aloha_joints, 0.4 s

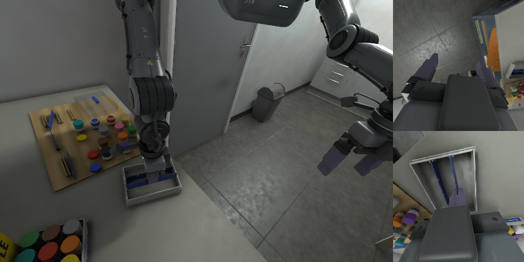R joints 71 39 -108 59 -57 2 6, 534 -381 44, 0 0 -100, 96 29 0, 1. L joints 59 -11 6 34 -74 -102 80, 637 75 235, 0 0 -100, 0 -100 0, 94. Torso joints 585. Base. Camera 876 -345 527, -76 16 -63, 9 99 14
[1.030, -0.194, 0.112, 0.598, -1.293, -1.774, 1.397, 1.00, 1.232, 0.684, -1.879, 1.031, -0.991, 0.032, 0.102, 0.01, 0.585, 0.000, 0.000, 0.000]

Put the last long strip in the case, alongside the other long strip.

[1.030, -0.194, 0.111, 0.598, -1.292, -1.773, 1.396, 1.00, 1.207, 0.659, -1.884, 0.988, -0.971, 0.037, 0.091, 0.00, 0.585, 0.000, 0.000, 0.000]
